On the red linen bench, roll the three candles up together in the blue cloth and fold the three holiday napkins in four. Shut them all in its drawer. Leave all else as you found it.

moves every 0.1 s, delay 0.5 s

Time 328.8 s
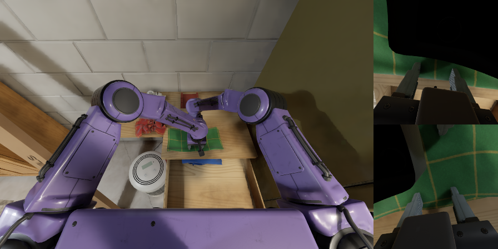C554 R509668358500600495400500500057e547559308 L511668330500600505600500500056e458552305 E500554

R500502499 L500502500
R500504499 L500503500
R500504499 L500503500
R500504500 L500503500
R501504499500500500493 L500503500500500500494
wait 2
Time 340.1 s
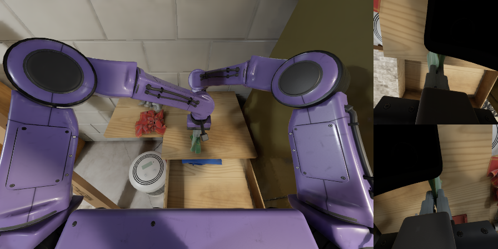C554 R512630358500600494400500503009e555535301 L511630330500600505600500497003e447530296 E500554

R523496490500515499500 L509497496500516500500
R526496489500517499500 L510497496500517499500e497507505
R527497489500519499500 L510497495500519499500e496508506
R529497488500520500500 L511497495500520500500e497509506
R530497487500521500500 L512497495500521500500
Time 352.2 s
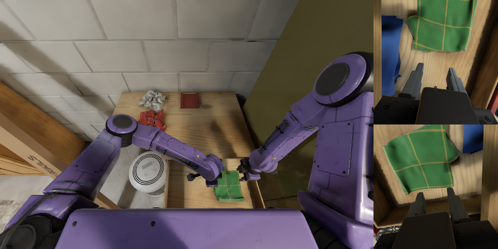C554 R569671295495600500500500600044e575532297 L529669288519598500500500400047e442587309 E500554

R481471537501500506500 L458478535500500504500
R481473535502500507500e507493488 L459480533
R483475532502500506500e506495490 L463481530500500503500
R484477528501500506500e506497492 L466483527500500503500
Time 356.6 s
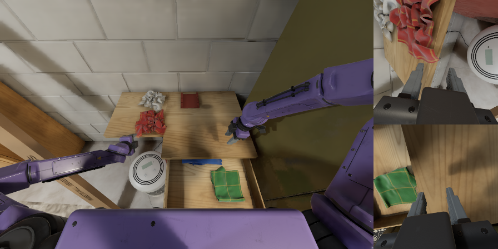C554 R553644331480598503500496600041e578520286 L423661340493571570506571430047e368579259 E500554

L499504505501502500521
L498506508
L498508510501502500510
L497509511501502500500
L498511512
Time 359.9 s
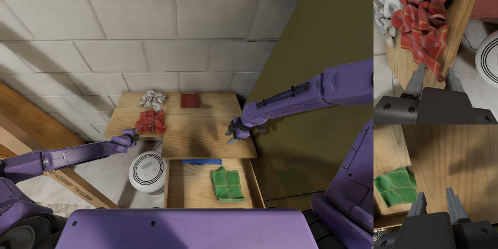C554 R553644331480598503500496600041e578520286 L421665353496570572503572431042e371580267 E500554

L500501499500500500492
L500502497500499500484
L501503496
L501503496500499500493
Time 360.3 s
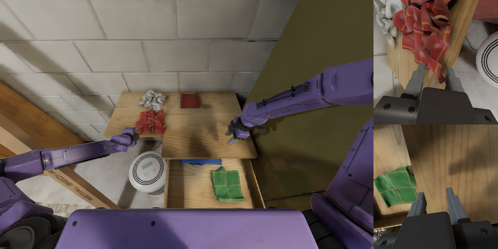C554 R553644331480598503500496600041e578520286 L421664354496569572503572431042e371580267 E500554

L501503496
L500503496500500500493
L500503495
L500503495500500499496
L501503496
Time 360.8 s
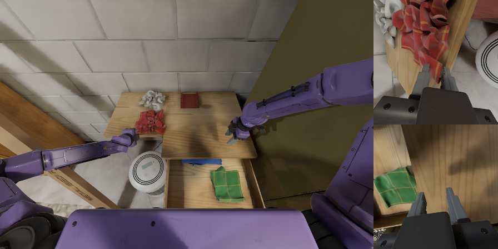C554 R553644331480598503500496600041e578520286 L421665354496570572504572431026e371580267 E500554

L501502497500500500495
L501502497
hold
L500501498
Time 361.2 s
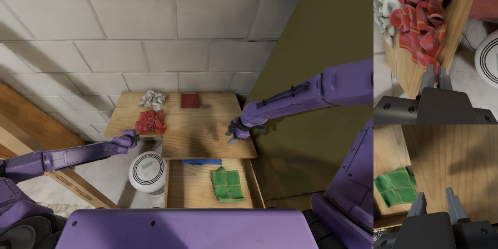C554 R553644331480598503500496600041e578520286 L421666352496569572504572431005e371581267 E500554

hold
hold
hold
L500492500499500500500
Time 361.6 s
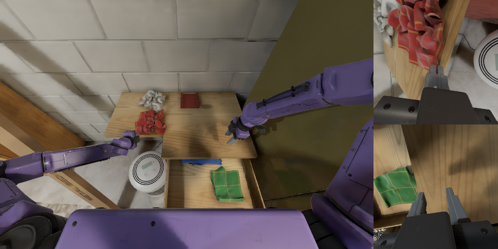C554 R553644331480598503500496600041e578520286 L421667351496569572504572431002e371581267 E500554

L500483500497500500500
L501472500495501500500
L501465501494501500500
L501461501494501500500
L501459501493500500500
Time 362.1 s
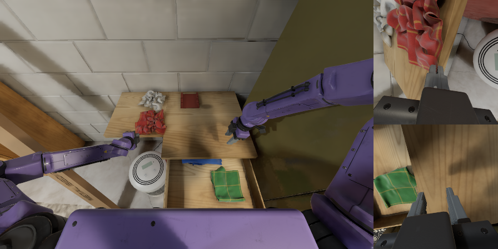C554 R553644331480598503500496600041e578520286 L421667351496569572504572431002e371581266 E500554

L502459501493500500500
L502460501493501500500
L503460501492501500500
L503459502492502500500
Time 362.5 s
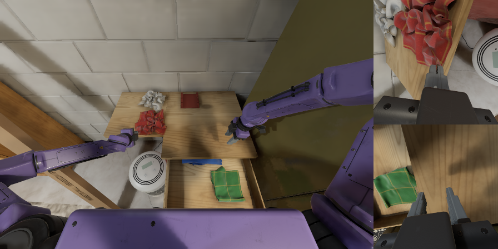C554 R553644331480598503500497600041e578520286 L421658351496573568504568427002e369577263 E500554

L505457502491502500500
L505456503491502499500
L506456503491502500500
L506457503492502500500e505490511
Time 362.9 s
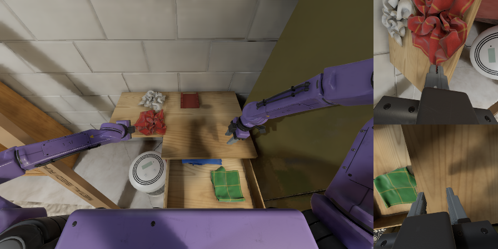C554 R553644331480598503500497600041e578520286 L422644351497578562503562422002e368573260 E500554

L507457503492502500500
L508458503492501500500
L508458503493501500500
L509459504494501500500
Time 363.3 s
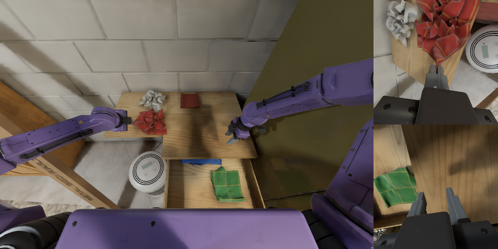C554 R553644331480598503500496600041e578520286 L423630352499584554502554416002e368568261 E500554

L509460503495501500500
L511460503495500500500
L513460503495500500500
L515460503496500500500
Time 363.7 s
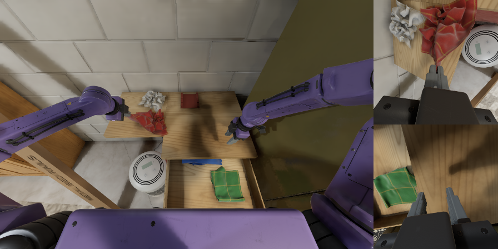C554 R553644331480598503500496600041e578520286 L425615353500589546500546411002e370564265 E500554

L517460503496500500500e514481517
L519460503497500500500e516481517
L521461503497500500500e518480518
L523463503497500500500
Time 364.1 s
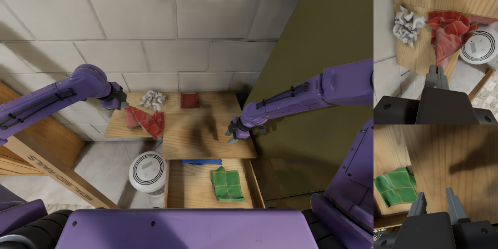C554 R553644331480598503500496600041e578520286 L428603354500591541500541409002e372560269 E500554

L524464503497500500500
L526467504497500500500
L527469504497500500500
L528472505497500500500
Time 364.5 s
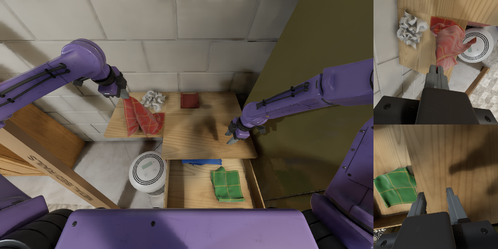C554 R553644331480598503500496600041e578520286 L433590355500593537500537407002e377553274 E500554

L532475506496500500500
L537477508496500500500e535481520
L544478510495500500500e542482523
L549479511495500500500e548483523
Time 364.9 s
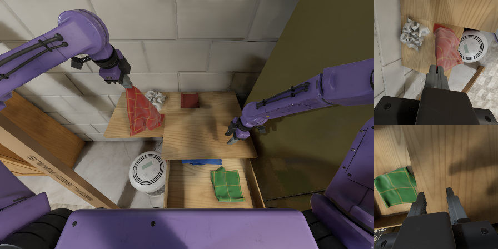C554 R553644331480598503500496600041e578520286 L441578356500594534500534406002e384545280 E500554

L551481511495500500500e552484521
L550483511496500500500e552487518
L543486509497500500500
L534489507497500499500
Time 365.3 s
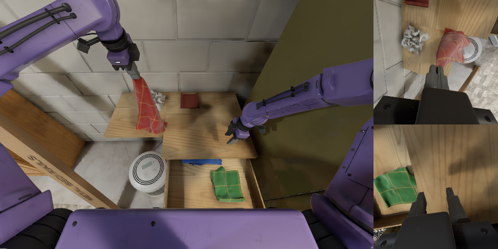C554 R554644331480598504500496600041e578520286 L452569358500596529500529404002e394538286 E500554

L520494505
hold
hold
L500500500
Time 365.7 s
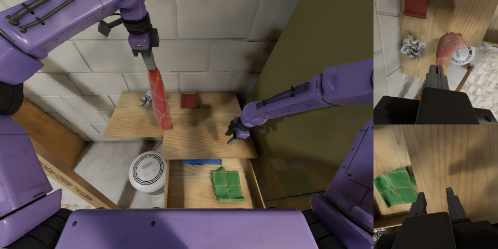C554 R553644331480598503500496600041e578520286 L470561362500597523500523403002e415531294 E500554

hold
hold
hold
hold
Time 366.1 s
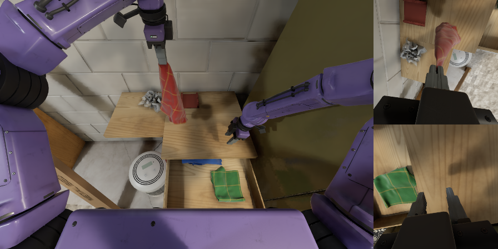C554 R553644331480598503500496600041e578520286 L477559364500598521500521402002e421530295 E500554

hold
R498500502499500501500
R494501505497501503500e500505506
R488501510495502507500e499509510
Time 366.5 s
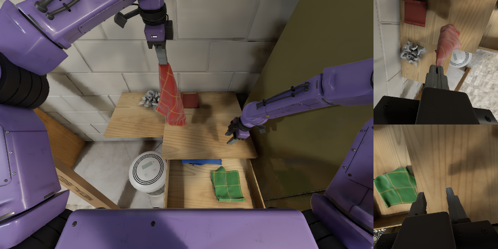C554 R553644331480598503500496600041e578520286 L477559364500598521500521402002e421530296 E500554

R481501516493502511500e498514515
R472499522493502516500e498518518
R463495528493502520500e497522520
R456490533495502525500e497525521
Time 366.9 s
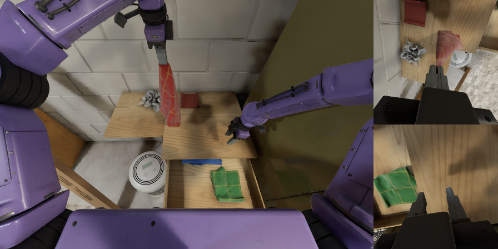C554 R553644332479598503500497600041e578521286 L477559364500598521500521402002e421530296 E500554

R452484538497501529500e498528521
R452479542501500532500e498529520
R455475543504500532500e499528518
R461474541507500530500e499526516
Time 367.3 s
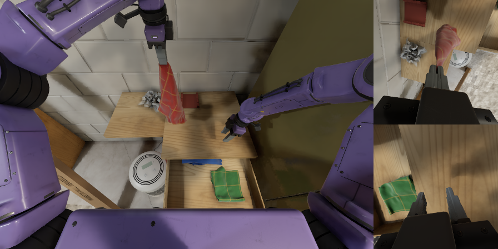C554 R548645336469595497502504600041e578524290 L477559364500598521500521402002e421530296 E500554

R470475535507501525500e500522512
R479479527507501519500e501516508
R488486517505501512500e501510505
hold
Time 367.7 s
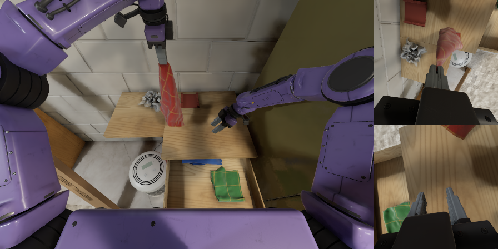C554 R531639350438578493501509600041e576535299 L477559364500598521500521402002e421530295 E500554

hold
hold
R500500500
hold
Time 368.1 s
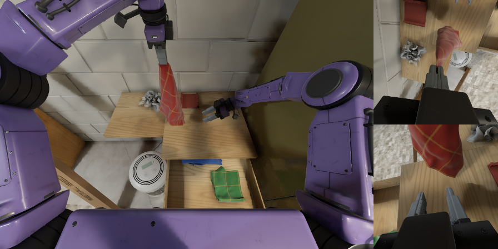C554 R520631361419559499499502600041e575541302 L477559364500598521500521402002e421530295 E500554

hold
hold
hold
hold
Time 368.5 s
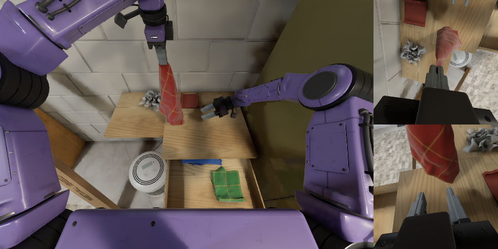C554 R520631362417556500500500600041e576542302 L477559364500598521500521402002e421531296 E500554

hold
hold
hold
hold
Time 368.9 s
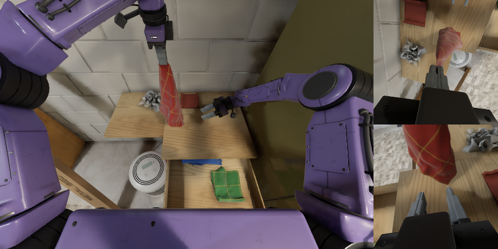C554 R520631362417556500500500600041e576542302 L477559364500598521500521402002e421530296 E500554

hold
hold
hold
hold
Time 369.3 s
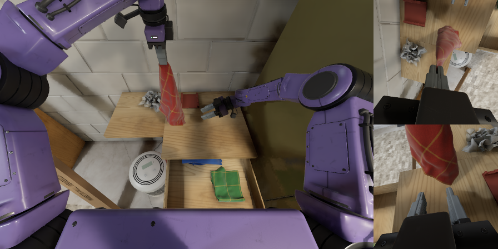C554 R520631362417556500500500600041e576542302 L477559364500598521500521402002e421530296 E500554

hold
hold
hold
hold
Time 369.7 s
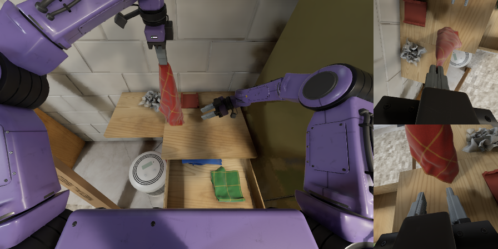C554 R520631362417556500500500600041e576542302 L477559364500598521500521402002e421530296 E500554

hold
hold
hold
hold
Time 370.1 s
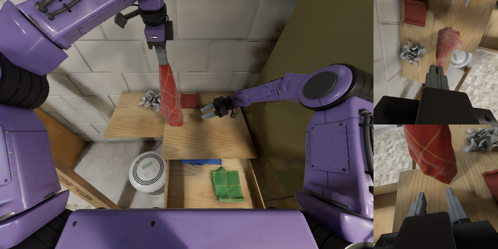C554 R520631362417556500500500600041e576542302 L477559364500598521500521402002e421530296 E500554

hold
hold
hold
hold
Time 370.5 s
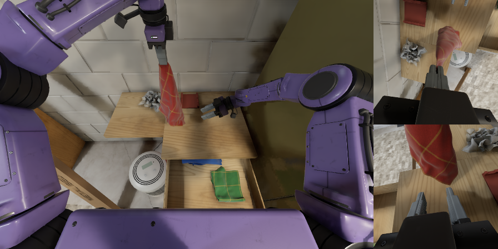C554 R520631362417556500500500600041e576542302 L477559364500598521500521402002e421530296 E500554

hold
hold
hold
hold
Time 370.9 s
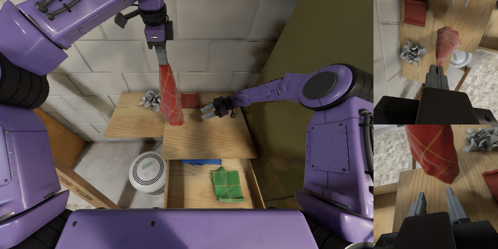C554 R520631362417556500500500600041e576542302 L477559364500598521500521402002e421530296 E500554

hold
hold
hold
hold
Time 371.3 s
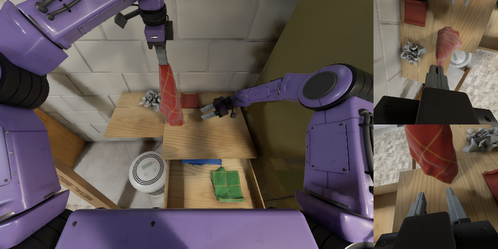C554 R520631362417556500500500600041e576542302 L477559364500598521500521402002e421530296 E500554

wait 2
L500500500500493499500
L500500500500485497500
L500499499500477495500
L500499499500471494500e502494495
L500500499500466493500
L500500500500462492500
L500499500500459491500
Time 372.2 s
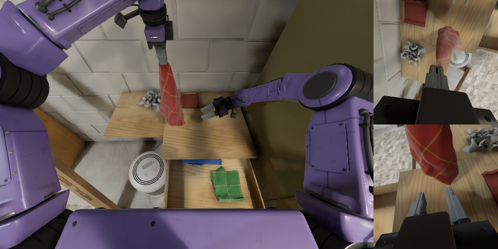C554 R520631362417556500500500600041e576542302 L477559364500598521504521402002e421530295 E500554

L500499500500456490500e504490493
L500499500500453490500
L500500499500450489500
L500500500500449489500
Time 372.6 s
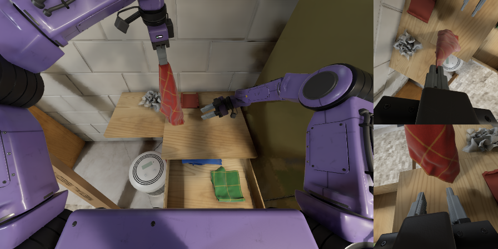C554 R520630362417556500500500600041e576542302 L477559364500598521533520408002e422528294 E500554

L500500500500448489500e507489491
L500499500500447489500
L500500500500447489500
L500500500500447488500e509489490
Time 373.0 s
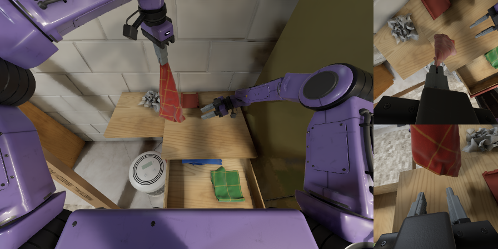C554 R520630362417556500500500600041e576542302 L477559364500598521575514436002e423524291 E500554

L501499499500449488500
L500499499500450489500
L500499499500452490500e510492491
L500500500500454491500
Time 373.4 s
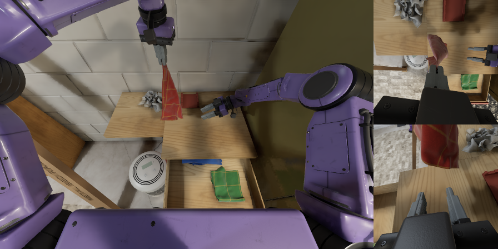C554 R520630362417556500500500600041e576542302 L477559364500598521600501498002e427519287 E500554

L500500500500457491500
L500500500500461492500
L500500500500465492500
L500499500500470494500e507496495
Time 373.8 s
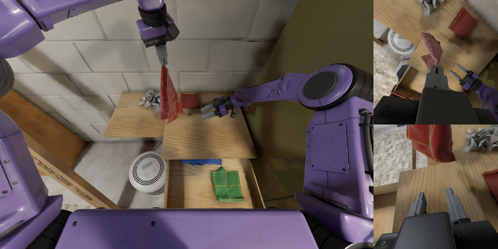C554 R520630362417556500500500600041e576542302 L477559364500598521587489549002e429516284 E500554

L500500500500475495500
L500500500500484497500
hold
hold
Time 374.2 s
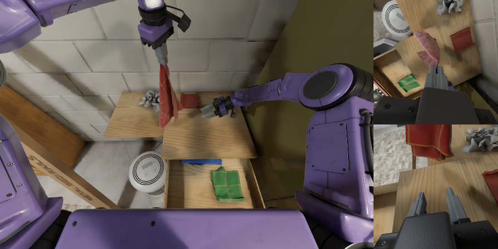C554 R520630362417556500500500600041e576542302 L477559364500598520549482585002e433514282 E500554

hold
hold
hold
hold
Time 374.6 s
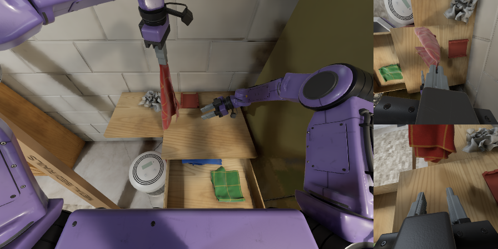C554 R520630362417556500500500600041e576542302 L477559364500598520519480596002e436513280 E500554

L500499500500499500500
hold
hold
hold
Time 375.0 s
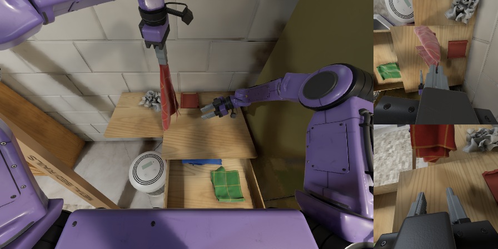C554 R520630362417556500500500600041e576542302 L477559364500598520518480596002e436513280 E500554

hold
hold
hold
hold
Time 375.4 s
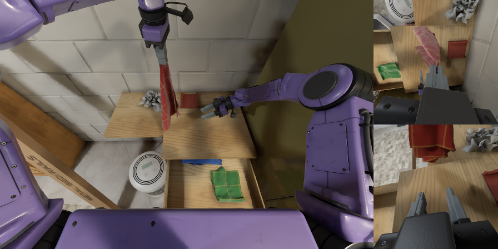C554 R520630362417556500500500600041e576542302 L477559364500598520517480596002e436513280 E500554

hold
L500500499500492498500
L500500499500483496500
L500500499500472494500
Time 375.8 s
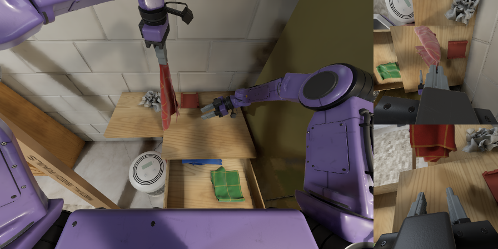C554 R520630362417556500500500600041e576542302 L477559364500598520517480596002e436513280 E500554

L501500500500466493500
L501500500500462492500e510497495
L500500500500461492500
L500500500500465493500e520495489
L500500500500471494500e532494485
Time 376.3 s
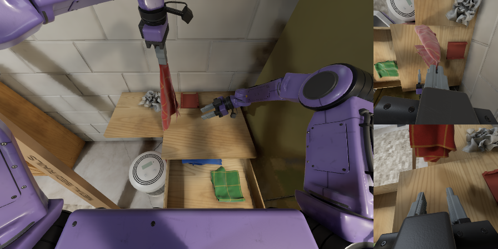C554 R520630362417556500500500600041e576542302 L477559364500598520509480597002e436512280 E500554

L500499500501481496500
hold
hold
hold
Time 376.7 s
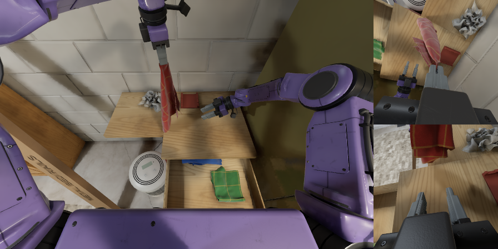C554 R520630362417556500500500600041e576542302 L477559364500598520462481591002e441511277 E500554

hold
hold
hold
hold
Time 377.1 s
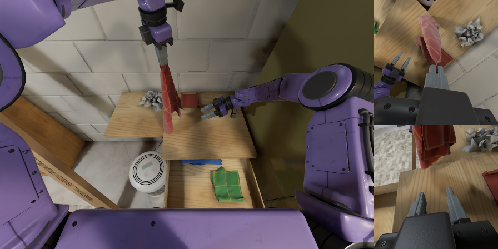C554 R520631363417556500500500600041e575542303 L477559364500598521443483580002e448510274 E500554

hold
hold
hold
hold
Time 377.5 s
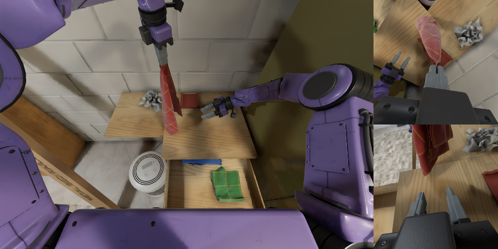C554 R520631362417556500500500600041e576542302 L477559364500598521443483580002e448510274 E500554

hold
hold
hold
hold
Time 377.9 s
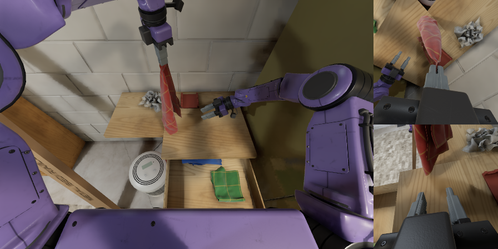C554 R520631362417556500500500600041e576542302 L477559364500598521443483580002e448510274 E500554

hold
hold
hold
hold
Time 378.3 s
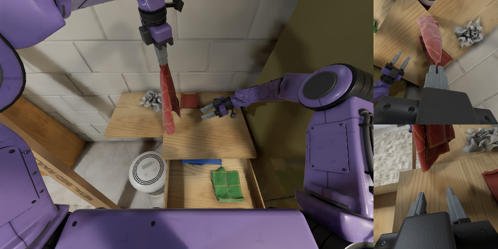C554 R520631362417556500500500600041e576542302 L477559364500598521443483580002e448510274 E500554

hold
hold
hold
hold
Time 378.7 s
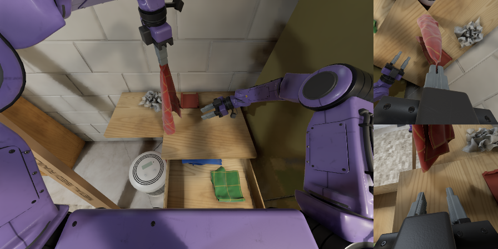C554 R520631362417556500500500600041e576542302 L477559364500598521443483580002e448510274 E500554

hold
hold
hold
hold
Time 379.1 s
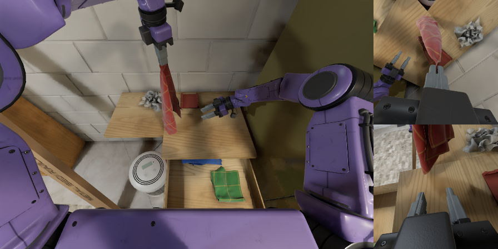C554 R520631362417556500500500600041e576542302 L477559364500598521443483580002e448510274 E500554

hold
hold
hold
hold
hold
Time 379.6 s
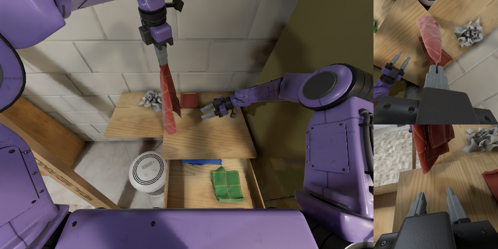C554 R520631362417556500500500600041e576542302 L477559364500598521443483580002e448510274 E500554

R494496499500504501496
R488492499500508502493
R481486499501513503500
R476482499501516504500
R473480499501519505500
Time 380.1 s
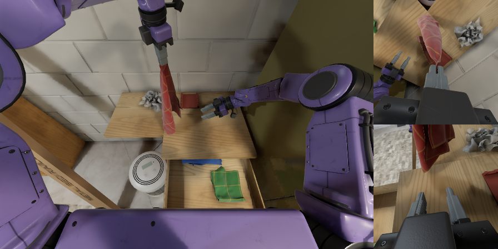C554 R520631362417556500500500600041e576542302 L477559364500598521443483580002e448510274 E500554

R472480499501520505495e506482487
R473480499501520504500
R474482499501519504497
R478484498501516503500
